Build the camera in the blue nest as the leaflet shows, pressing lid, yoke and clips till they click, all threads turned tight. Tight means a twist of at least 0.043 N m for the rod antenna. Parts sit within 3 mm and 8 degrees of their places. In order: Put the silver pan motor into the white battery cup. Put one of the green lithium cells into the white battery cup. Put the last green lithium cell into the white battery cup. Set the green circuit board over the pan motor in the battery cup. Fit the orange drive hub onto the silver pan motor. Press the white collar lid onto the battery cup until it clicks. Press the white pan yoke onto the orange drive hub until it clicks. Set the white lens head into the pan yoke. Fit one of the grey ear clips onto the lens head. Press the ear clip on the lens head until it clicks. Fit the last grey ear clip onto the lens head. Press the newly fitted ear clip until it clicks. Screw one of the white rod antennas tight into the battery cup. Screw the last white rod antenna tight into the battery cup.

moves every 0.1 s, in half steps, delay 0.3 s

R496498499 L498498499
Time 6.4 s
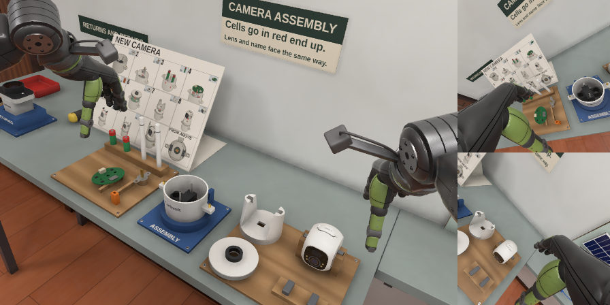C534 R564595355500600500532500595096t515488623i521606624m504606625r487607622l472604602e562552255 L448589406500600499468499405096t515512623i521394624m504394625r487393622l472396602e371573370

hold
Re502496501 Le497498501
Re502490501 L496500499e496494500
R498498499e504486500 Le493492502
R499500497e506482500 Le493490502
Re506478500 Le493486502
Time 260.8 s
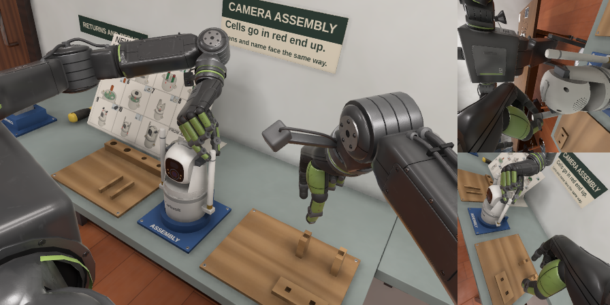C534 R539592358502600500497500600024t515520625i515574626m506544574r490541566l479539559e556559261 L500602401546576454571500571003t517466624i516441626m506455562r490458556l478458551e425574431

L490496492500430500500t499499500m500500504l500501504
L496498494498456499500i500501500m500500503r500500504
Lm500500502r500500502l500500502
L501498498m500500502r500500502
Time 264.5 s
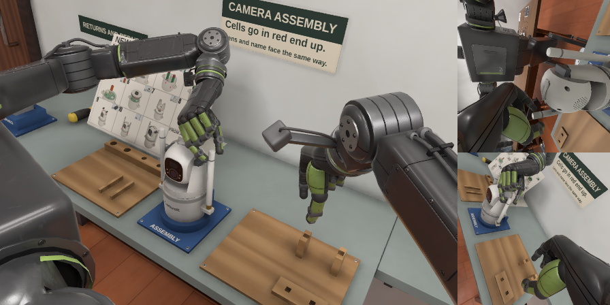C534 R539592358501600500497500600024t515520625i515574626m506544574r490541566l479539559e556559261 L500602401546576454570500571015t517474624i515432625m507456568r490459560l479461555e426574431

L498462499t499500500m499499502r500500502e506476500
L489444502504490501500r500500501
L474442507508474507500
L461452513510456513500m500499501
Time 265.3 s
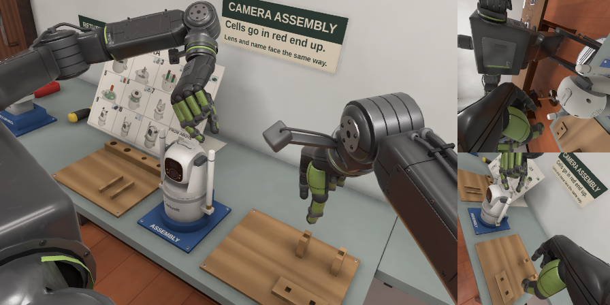C534 R539592357501600500497500600024t515520625i515574626m506544574r490541566l479539559e556559261 L496590403549581467556499583013t515473625i515433626m506458573r490460566l479461559e418567433

L452486518500436522500e431478497
L453486521498436523500
L453486521495436524500
L453486522493436523500
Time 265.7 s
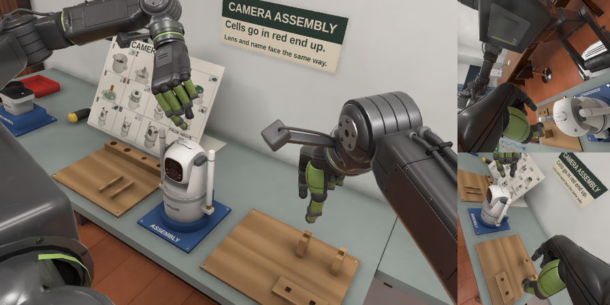C534 R539592358502600500497500600024t515520625i515574626m506544574r490541566l479539559e556559261 L485587408545589495512500599014t515473625i515433626m506457574r490460566l479461559e399563435

L453486522492436521500
L455484523488436519500
L454486525486436518500
L454486525485438518500
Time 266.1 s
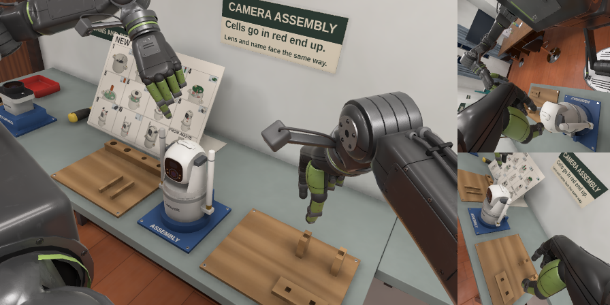C534 R539592358501600500497500600024t515520625i515574626m506544574r490541566l479539559e556559261 L475584414527596510465501594014t515473625i515433626m506457574r490460566l479461559e385559433

L454486525483438515500e450496480
L460488521485446511500e456494481
L468490516486458508500
L480492507492474505500
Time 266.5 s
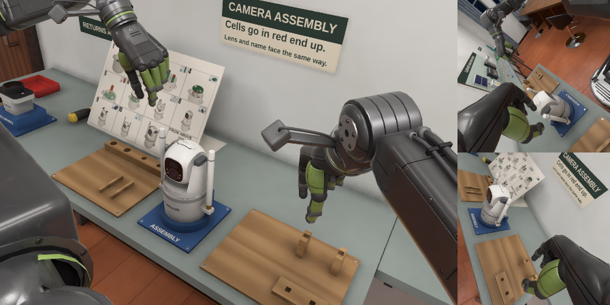C534 R539592358502600500497500600024t515520625i515574626m506544574r490541566l479539559e556559261 L464582420509599509426501567014t515473625i515433626m506457574r490460566l479461559e374558430

L492496503
L498498499500498500500
hold
hold
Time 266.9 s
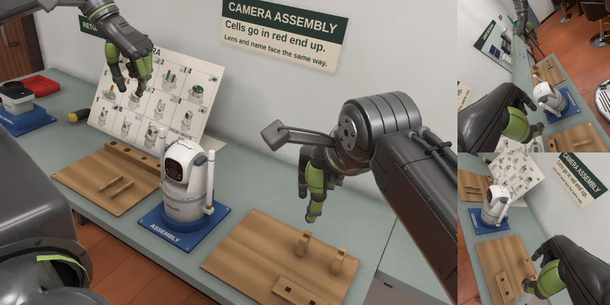C534 R539592358502600500497500600024t515520625i515574626m506544574r490541566l479539559e556559261 L457580423501600500408501540014t515473625i515433626m506457574r490460566l479461559e366558426

hold
hold
hold
L501498498
